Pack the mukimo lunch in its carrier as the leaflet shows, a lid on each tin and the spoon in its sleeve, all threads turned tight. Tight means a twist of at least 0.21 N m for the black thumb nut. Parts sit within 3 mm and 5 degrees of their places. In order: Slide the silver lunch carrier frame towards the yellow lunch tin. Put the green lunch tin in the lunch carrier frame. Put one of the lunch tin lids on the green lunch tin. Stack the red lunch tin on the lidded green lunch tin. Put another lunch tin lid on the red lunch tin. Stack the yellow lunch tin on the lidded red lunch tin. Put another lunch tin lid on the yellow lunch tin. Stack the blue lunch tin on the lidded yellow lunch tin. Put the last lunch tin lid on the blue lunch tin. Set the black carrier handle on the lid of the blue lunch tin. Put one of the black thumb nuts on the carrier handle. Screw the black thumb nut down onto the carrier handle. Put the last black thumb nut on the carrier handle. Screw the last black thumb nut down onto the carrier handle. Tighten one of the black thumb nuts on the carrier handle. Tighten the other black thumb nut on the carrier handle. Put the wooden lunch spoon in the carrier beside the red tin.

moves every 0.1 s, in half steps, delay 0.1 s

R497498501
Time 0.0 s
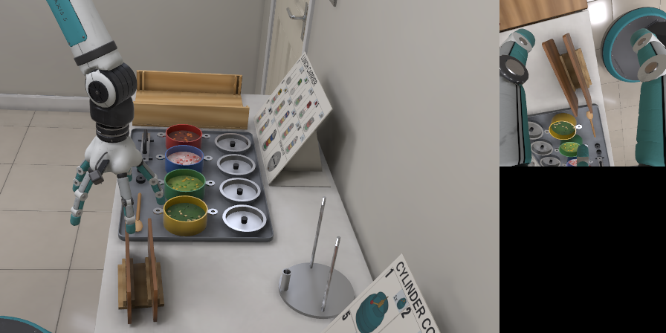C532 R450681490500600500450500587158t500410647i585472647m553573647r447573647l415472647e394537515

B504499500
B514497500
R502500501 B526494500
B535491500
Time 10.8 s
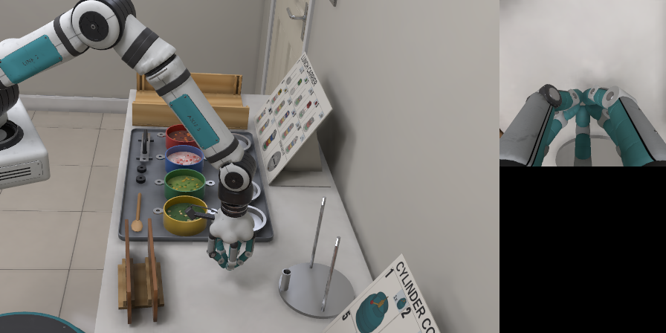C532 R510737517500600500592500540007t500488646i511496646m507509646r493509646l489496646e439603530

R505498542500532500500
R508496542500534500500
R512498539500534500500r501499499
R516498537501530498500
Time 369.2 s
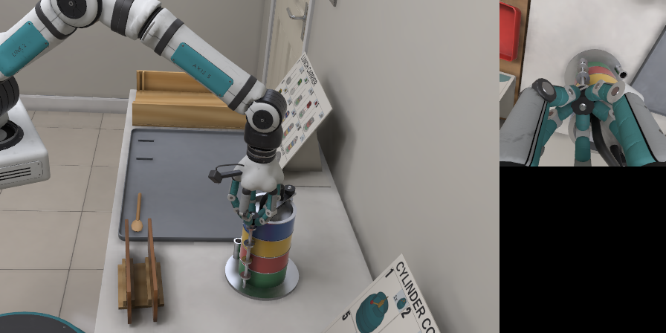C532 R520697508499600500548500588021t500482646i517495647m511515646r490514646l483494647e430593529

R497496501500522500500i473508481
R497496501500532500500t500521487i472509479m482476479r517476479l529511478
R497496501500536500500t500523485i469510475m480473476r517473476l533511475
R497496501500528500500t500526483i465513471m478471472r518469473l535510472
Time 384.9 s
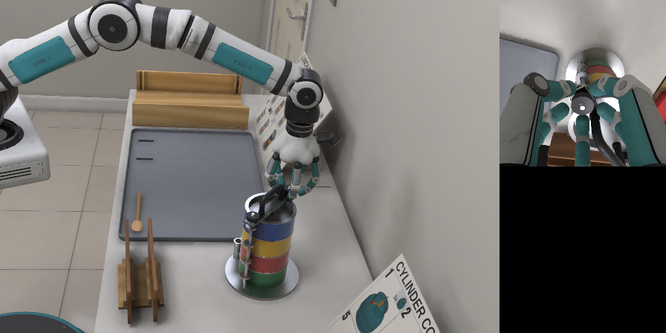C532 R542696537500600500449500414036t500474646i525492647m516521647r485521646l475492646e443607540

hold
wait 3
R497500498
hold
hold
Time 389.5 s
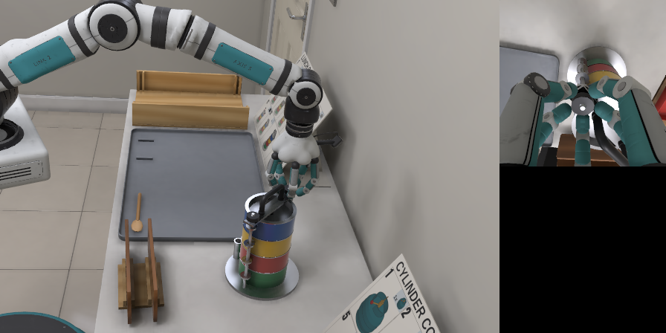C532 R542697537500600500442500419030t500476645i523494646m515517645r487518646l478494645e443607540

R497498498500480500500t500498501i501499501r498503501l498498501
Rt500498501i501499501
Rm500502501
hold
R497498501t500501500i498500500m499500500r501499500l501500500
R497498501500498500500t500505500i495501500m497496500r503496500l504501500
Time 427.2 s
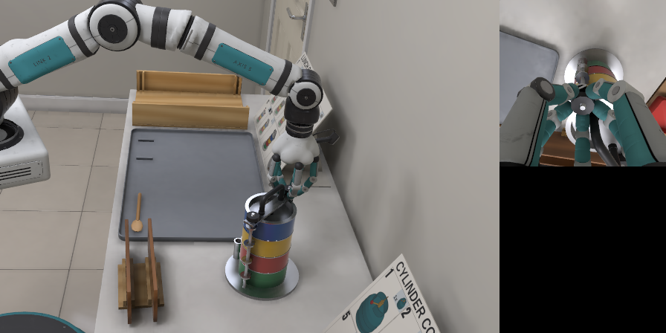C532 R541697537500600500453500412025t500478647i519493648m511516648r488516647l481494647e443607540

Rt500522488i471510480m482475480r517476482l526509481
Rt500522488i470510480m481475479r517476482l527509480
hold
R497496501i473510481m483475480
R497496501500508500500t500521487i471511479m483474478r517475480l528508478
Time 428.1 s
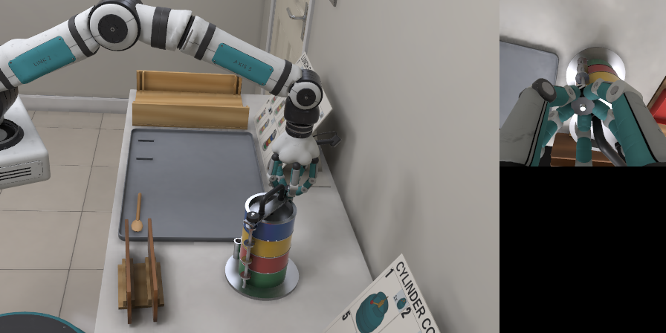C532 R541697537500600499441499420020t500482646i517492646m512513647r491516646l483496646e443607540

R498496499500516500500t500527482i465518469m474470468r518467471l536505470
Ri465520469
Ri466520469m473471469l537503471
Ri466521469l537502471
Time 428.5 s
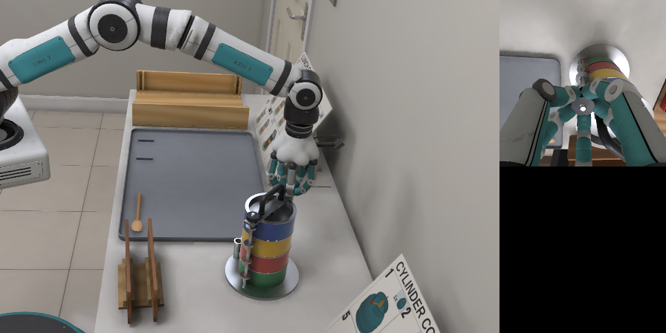C532 R541697537500600500430500428019t500482646i516490646m513512646r491515645l483498645e443607540

Rm472472469
hold
Ri466522469l537501471
hold
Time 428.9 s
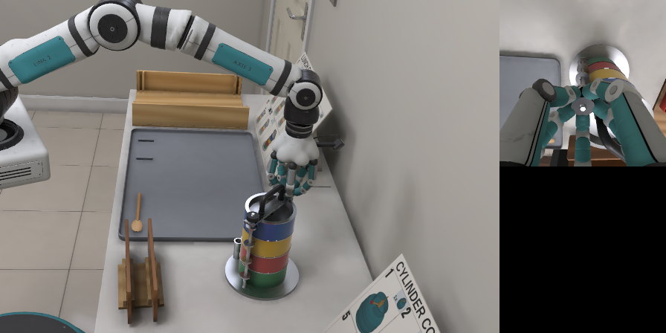C532 R541697537500600500430500428019t500482646i516491646m512513646r490514646l483497645e443607540

hold
Ri466522469m473471468l538501470
hold
Rm473471468r522471472l538501470
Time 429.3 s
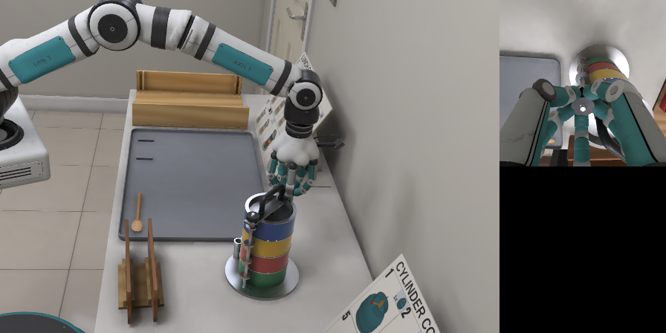C532 R542697537500600500430500428019t500482646i516492646m511514646r488513646l483496646e443607540

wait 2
Rt500517490i477511484m482480483r516481485l526502484
R497496501500504500500t500503499i496503498m497496498r503496498l505500498
Rt500499500i501500500m500501500r499500500l500499500
R497496501500500500500l500499500
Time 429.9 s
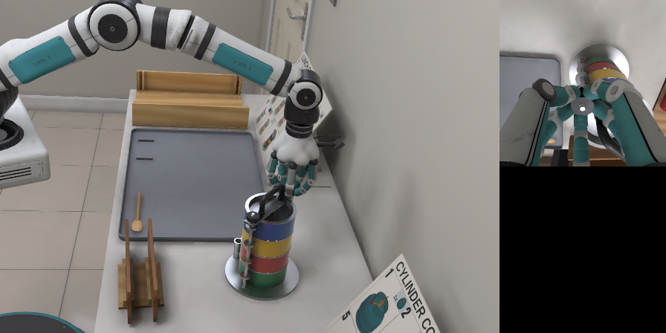C532 R542697537500600500430500429022t500481647i517492647m512515647r487514646l482496646e443607540

R498498499500500500500t500500499i500501499m499501499r500500499l500499499
Rt500500499i500501499m500500499r500500499
Rt500497499i503500499m502503499r498503499l497498499
R497496501500496500500t500494500i506500500m504506500r498505500l496497500
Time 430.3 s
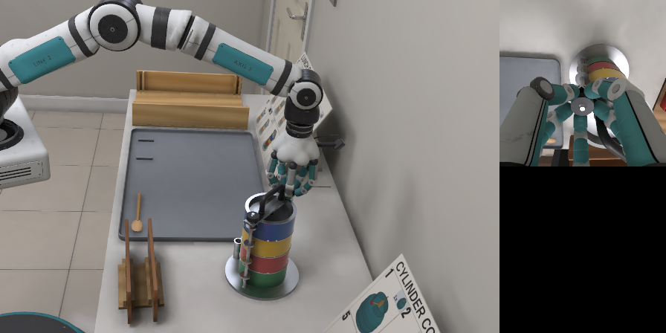C532 R542697537500600500429500429025t500479646i519492646m512516647r485515646l480495646e443607540

R497496501500482500500i507500500m503505500r499506500l495497500
R497498501500470500500t500498501i504500501r500504501l497498501
R496498500500464500500
R496498500500464500500
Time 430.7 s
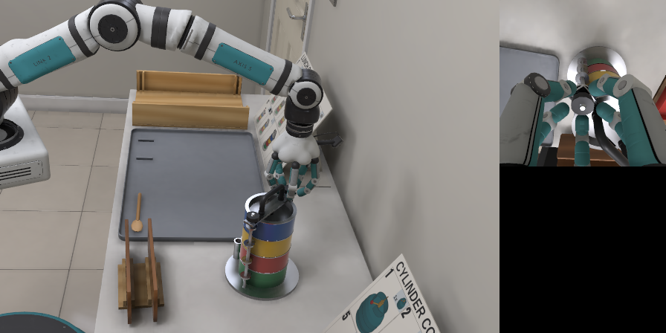C532 R542697537500600500441500419036t500474646i525492647m515521646r484520646l475492646e443607540

R498498499501478498500m500499500
Rr501500500
hold
R497498501500500500500
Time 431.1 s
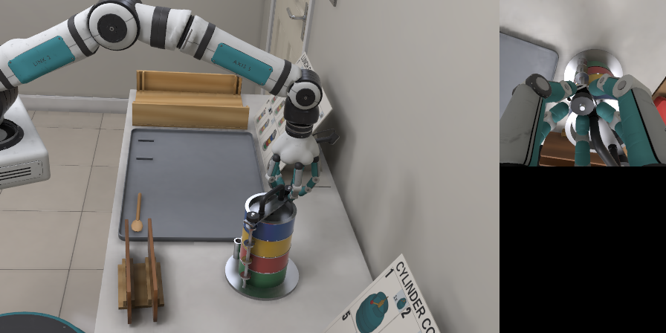C532 R542697537500600500453500412035t500475647i525492647m515520646r485521646l475492647e443607540

Rt500502500i498501500m499499500r501499500l502501500
Rt500505500i495502500m497497500r503496500l505502500
Rt500505500i495502500m497497500l505502500
Rt500505500i494502500m497496500r503496500l506502500
Rt500501500i494502500m497496500r503496500l506502500
Ri494502499m497496500r503496500l506502499
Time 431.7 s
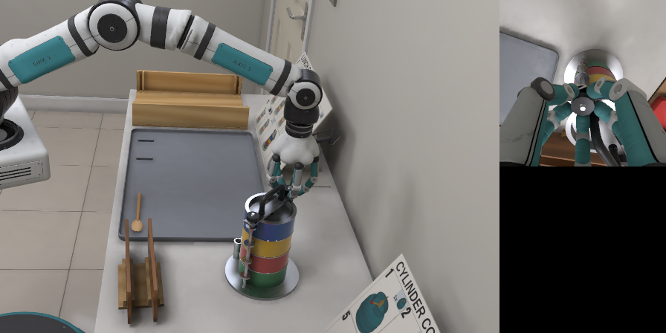C532 R542697537500600500453500412026t500479647i520493647m513517647r488517647l480494647e443607540

Rt500507497i492503496m496494497r504494497l508502496
Rt500518490i478507485m487482486r513482486l522507485
Rt500527482i466511472m480472473r520472473l534511472
Rt500529480i463512468m478469470r521470470l536512469
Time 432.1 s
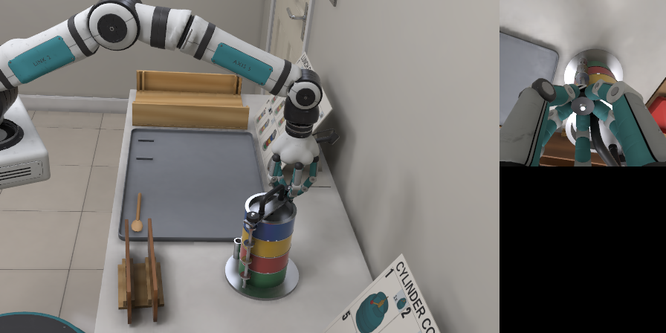C532 R542697537500600500453500412022t500481647i517494647m511516647r489515647l483494647e443607540

Ri464512469m480470471
hold
R498494499500502500500
R498494499500514500500r519470472
R498494499500530500500
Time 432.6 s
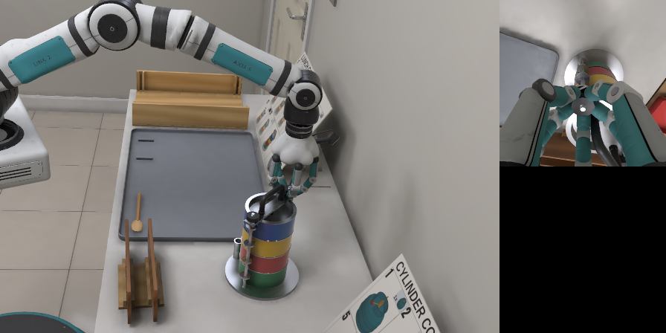C532 R542697537500600500451500413020t500482646i517494646m510515646r491515646l484494646e443607540

R498494499500538500500
R497494501500536500500
R497494501500522500500i466516470m478472472r516467471l537508470
R497494501500508500500l537505470
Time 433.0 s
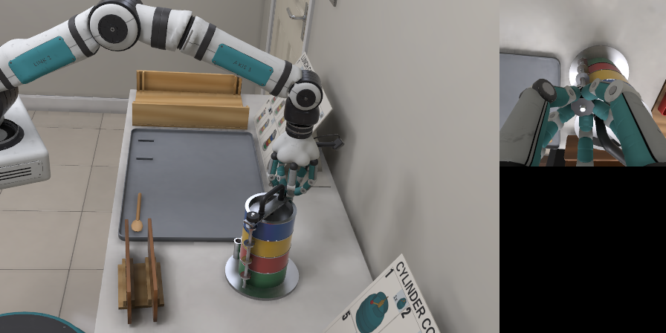C532 R542697537500600500431500428020t500482646i515491646m513513645r494517645l483498646e443607540

Ri467518470m476473472r514466471l538504470
hold
Ri468519470m476474472r513465471l538503470
hold
R497492501t500527482i468520470m475474472r512464471l538502470
R497490501
Ri468521470r511464471l538502470
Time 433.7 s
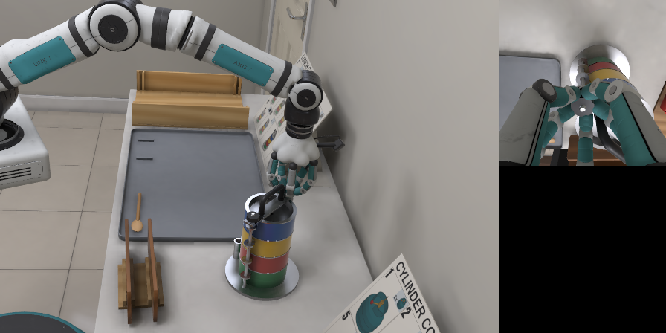C532 R542697537500600500430500428020t500482646i515491646m512513645r493517645l483497646e443607540

hold
Ri468522470m475475473r511463471l539501470
hold
hold
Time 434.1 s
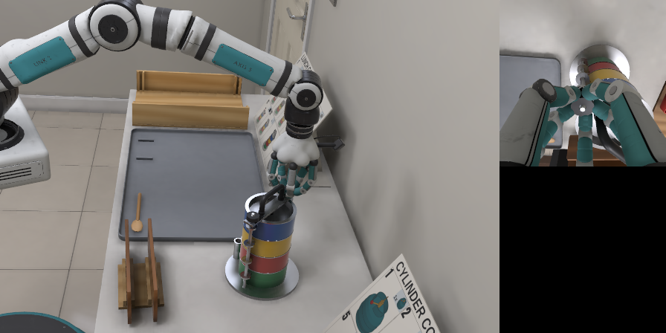C532 R542697537500600500431500428020t500482646i515492646m512513645r492516645l483496646e443607540

Ri468523470r511463471l539501470
hold
Ri469523470r510463470l539501469
hold
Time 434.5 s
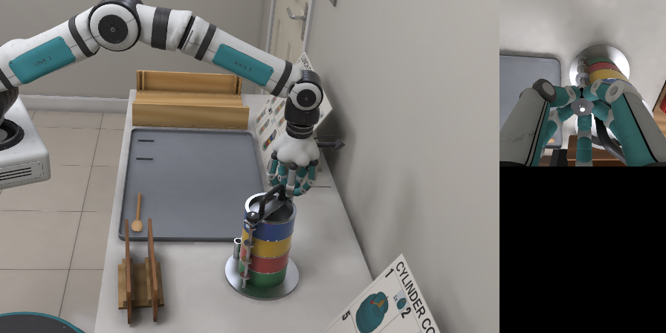C532 R542697537500600500431500428020t500482646i516493646m511514645r491516646l483495646e443607540

hold
hold
Ri469519471l538507469
Rm480472474r515464470l538509469
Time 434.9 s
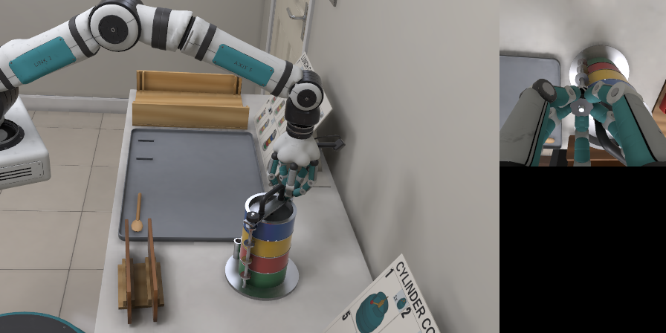C532 R542697537500600500431500428020t500482646i516496646m508515645r488515646l483491646e443607540

Ri469516472l538512468
Ri469506476m487468474r522470471l531522472
Rt500518489i480502487m489478485r517481483l521514484
R492490502500506500500t500504498i497497499m499494497r506497497l503505498
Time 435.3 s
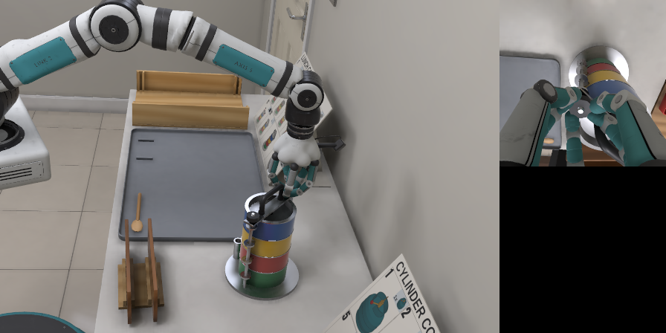C532 R542697537500600500431500428022t500484645i513509642m502518644r479506644l491483643e443607540

Rt500499501i503496502m501500501r502503501l496502502
Rt500499500m501500500l496502501
R495494501500500500500t500499499i502497500m500501499r502503500
R495498501t500499499m499501499r502503500l498501500
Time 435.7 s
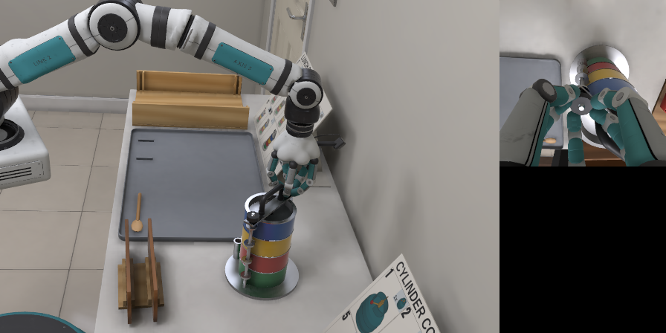C532 R542696537501600500430501429025t500481647i517506644m506519646r480509646l487484645e443607540

R495500501499502502500t500497499i503498500m500503499r500505500l496500500
Rt500494500i507494502m504504500r501508501l491501501
R496500500500494500500i508489502m507504500r502508500l491506501
R496500500500478500500i504490502m508504501r503506501l493506501
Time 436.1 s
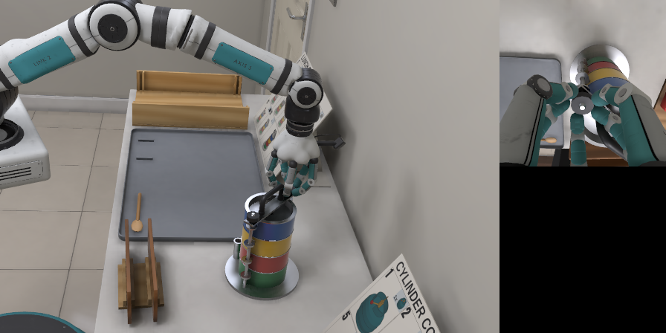C532 R542696537500600500430500429031t500476646i521502645m509520645r481516646l481485645e443607540

R496498500500468500500m507502502r503503501l496505501
R497498501500464500500i500497501m503499501
R498498499500468500500i500498501m500498501r501501500l499502501
R498498499500480500500l500501500
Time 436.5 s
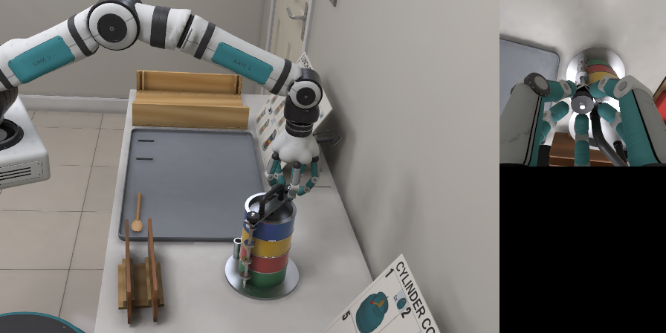C532 R541696537500600500448500415037t500474646i524493646m516522647r484520647l476491646e443607540

Rm499499500l500501500
hold
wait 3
R497500501
hold
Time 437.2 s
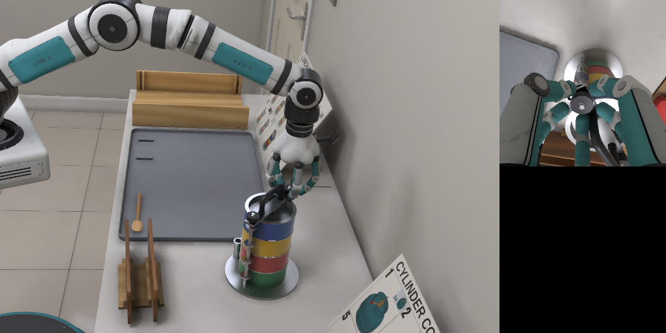C532 R542696537500600500453500412036t500474646i524492647m515521647r485521647l476492647e443607540

R498500499
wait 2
Ri499500500m499499500r501500500l501500500
Rt500503501i495501500m497496500r503497500l504502500
Rt500504501r503496500l505502500
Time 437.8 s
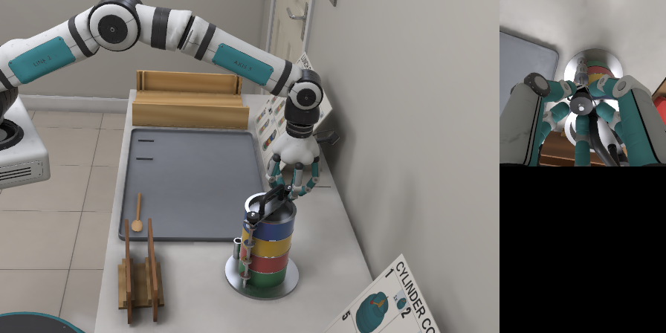C532 R542697537500600500453500412035t500474646i524492647m515521647r485521647l476492647e443607540

Rt500505500i495502500m497495500r503496500l505502500
Rt500506500i494502500m497495500r503496500l505502500
Rt500506500i495502500m497495500r503496500l501500500
Rt500500499m499499499r503496500l500500499
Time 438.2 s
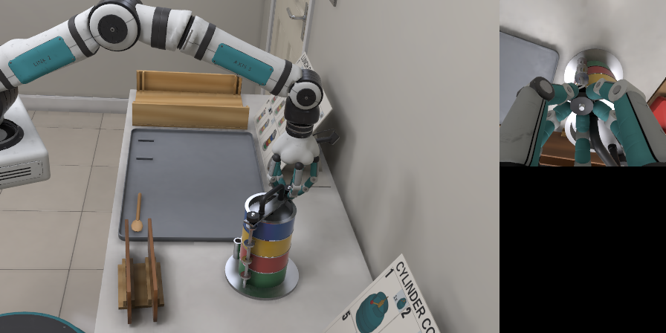C532 R542697537500600500453500412025t500479647i519494647m512516647r488517647l480494647e443607540

Rt500509495i488504493m492490493r507490494l513504493
Rt500520488i474508482m484478482r515479483l528509482
Rt500529481i464512469m477469470r522470470l538512470
Rt500529480i463512468m477469469r522470469l538513469
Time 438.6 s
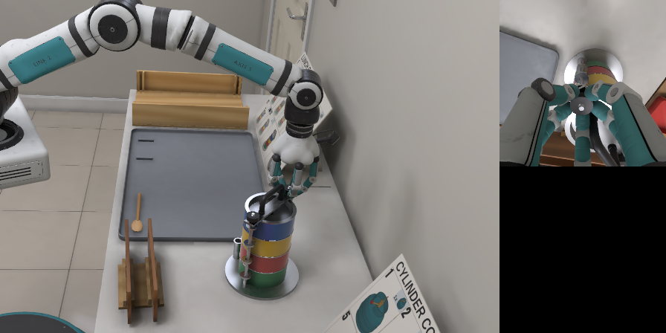C532 R542697537500600500453500412021t500480647i516495647m511515646r489515647l481494647e443607540

Rl537513470
R497496501
R497496501500512500500i463511469
R497496501500526500500
R497496501500536500500
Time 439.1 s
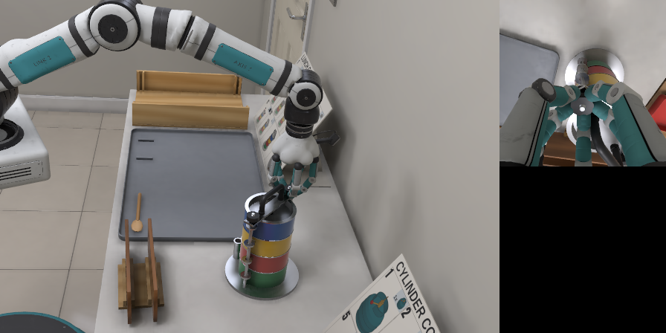C532 R542697537500600500448500415020t500481646i516495646m512513646r491515646l482495646e443607540

R497496501500540500500r519468470
R497496501500528500500m475471470l537509471
Rt500527482i465515469r516466471l538506471
Ri466517469r515466470l539504471
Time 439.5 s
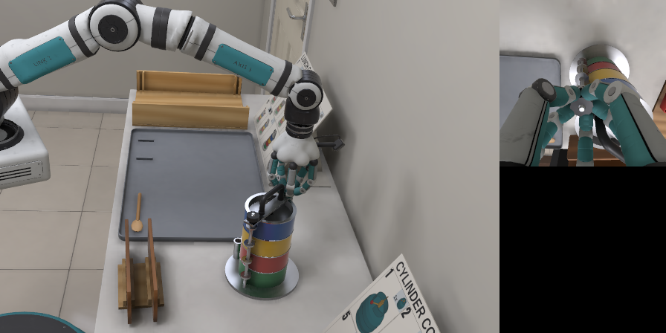C532 R542697537500600500430500429019t500482646i514491646m512512646r494517646l481498646e443607540

hold
Ri467518469m474473470r514465470
hold
Ri467519469l539503470
hold
Ri467520469m474473470r513464470l540502470
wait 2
Ri467521469m473474471r512463470l540501471
hold
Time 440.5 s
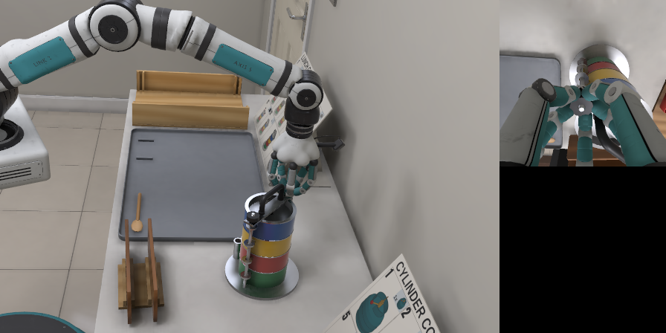C532 R542697537500600500431500428019t500482646i515492646m511512646r493516646l481497646e443607540

hold
Ri468522469r512463469l540501470
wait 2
Rr511462469
hold
Ri468523468
hold
Rr510461468l540502469
hold
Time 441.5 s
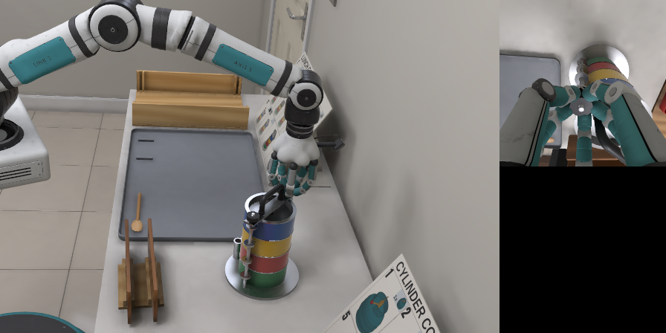C532 R542697537500600500431500428019t500482646i515493646m510513646r492516646l482495646e443607540

Ri469524468
hold
hold
Rm476473472
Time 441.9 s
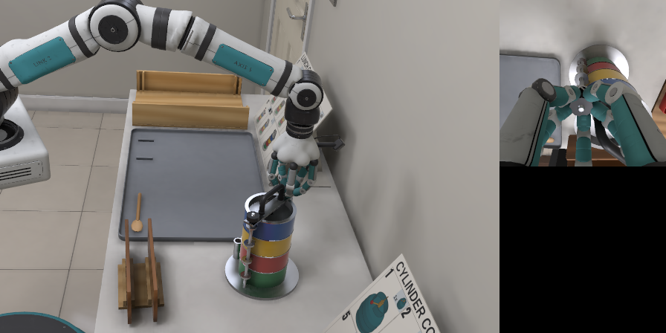C532 R542697537500600500431500428019t500482646i515494646m509514646r491515646l482493646e443607540

hold
Ri469522469m478472472l539505469
Rr511461467l539507469
R495496501500504500500t500518489i476513481m485480484r509471480l528506482
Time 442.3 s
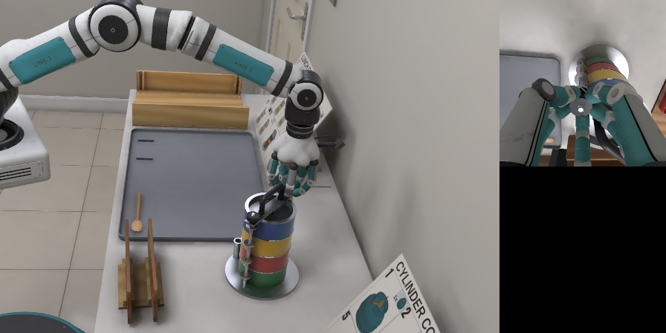C532 R542697537500600500431500428019t500482646i516497646m508514646r489515646l482491647e443607540

R495496501500506500500t500505498i494503497m496495497r503493497l507502497
Rt500499500i500499500m501500500r501500500l500501500
Rm500501500r500501500l500500499
R496498502498500499500t500500499i500500499m500501499l500499499
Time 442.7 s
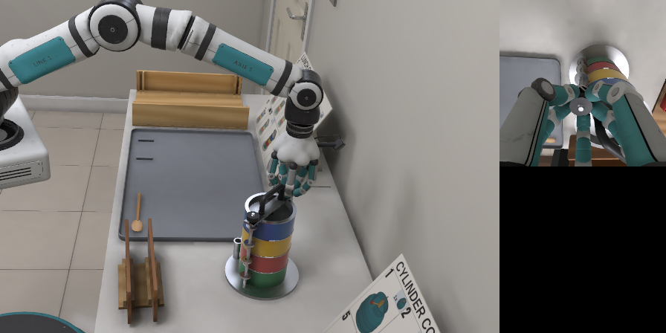C532 R542697537500600500430500429023t500480647i517495647m510515647r490517647l480492647e443607540

R496498502t500500499i500500499r499500499
R496498502500502500500t500497499i503500499m501502499r497502499l498498499
Rt500495500i506498500m504505500r495503500l496499500
R497496501500494500500t500495500i507497500m505505500r496503500l496500500
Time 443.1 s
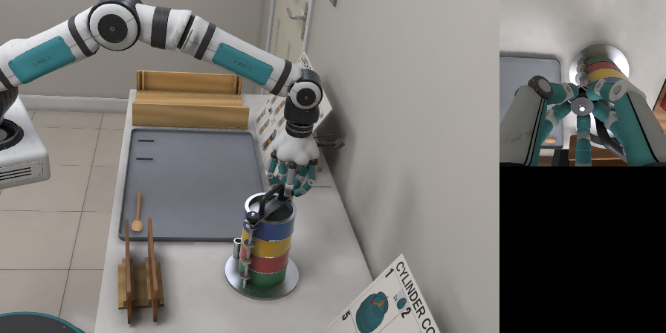C532 R542697537500600500429500429027t500478646i520495646m511517646r488518646l479491646e443607540

R498496499500478500500t500498501i504498501m504503501l497501501
R498498499500466500500r500501500
R497500498500462500500
R496498500500468500500m500499500l500501500
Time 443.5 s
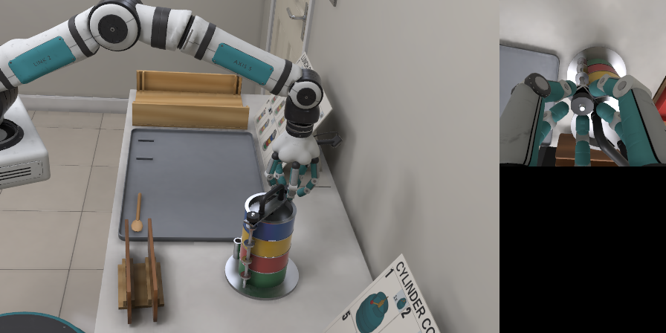C532 R542697537500600500443500418036t500474647i525492647m515521647r485521646l476491647e443607540

R497496501501482498500
hold
R498498499500500500500
hold
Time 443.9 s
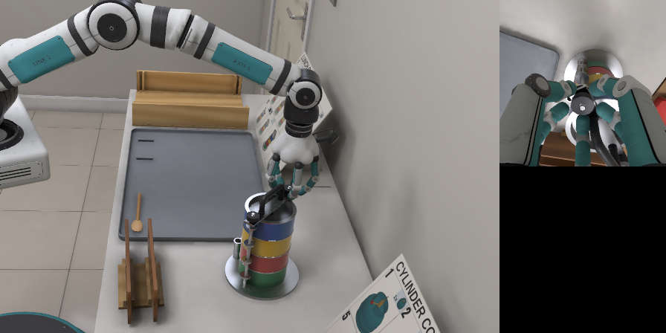C532 R542697537500600500453500412035t500474647i525492647m515521647r485521646l475492647e443607540

hold
Rt500503500i497501500m499498500r501498500l503501500
Rt500505500i494501500m497496500r502496500l506502500
Rt500505500i494502500r502496500
Rt500505500i494502499m497496500r503496500l506502499
